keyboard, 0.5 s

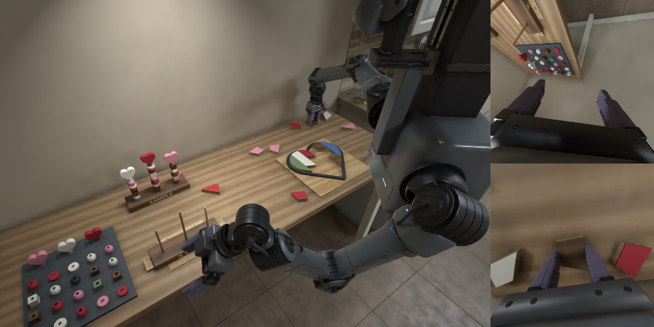R 389 875 1445, 0 100 0, -82 0 -57, 47. L -139 604 348, -70 71 -3, 16 12 -98, 94. Base. Camera 903, -1 64 77, 100 1 0

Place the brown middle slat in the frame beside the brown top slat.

R> r12 x11
